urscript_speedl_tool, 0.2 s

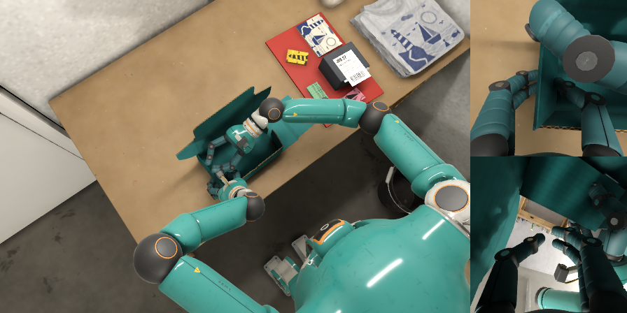R -64 983 230, -72 38 -58, 69 44 -57, 10, tips 0 -14 145, 12 13 147, -12 13 147. L -47 1071 201, -38 80 46, 77 0 64, 17, tips 0 15 143, 12 -19 145, -12 -19 145. Base. Camera 1112, 0 97 25, 100 0 0

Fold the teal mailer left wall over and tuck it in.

speedl(in_tool([-0.002, -0.006, 0.018, 0.01, -0.03, 0.00]), a=5) # right
rq_move(234) # right
set_thumb([0.000, 0.000, 0.000]) # right
set_index([0.000, 0.000, 0.000]) # right
set_middle([0.000, 0.000, 0.000]) # right
speedl(in_tool([0.000, 0.000, 0.000, 0.00, 0.00, 0.00]), a=5) # left
rq_move(250) # left
set_thumb([0.000, 0.000, 0.000]) # left
set_index([0.000, 0.000, 0.000]) # left
set_middle([0.000, 0.000, 0.000]) # left
set_base([0.000, 0.000, 0.00])
